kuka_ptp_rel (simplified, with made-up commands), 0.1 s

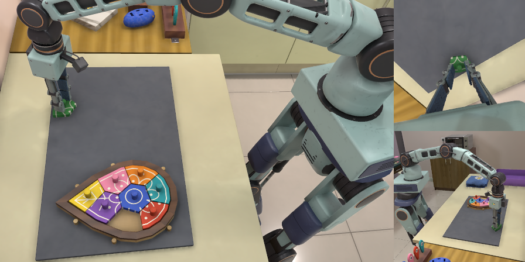R joints 24 73 -9 45 9 63 0, 633 -314 46, 0 0 -100, 51 86 0, 30. Torso joints 428. Base. Camera 622 389 827, -30 -52 -80, -93 35 12

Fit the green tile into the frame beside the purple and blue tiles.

PTP_REL {A1 -0.01, A2 -0.08, A3 0.00, A4 0.13, A5 0.00, A6 -0.07, A7 -0.01}
GRIP(0.0)
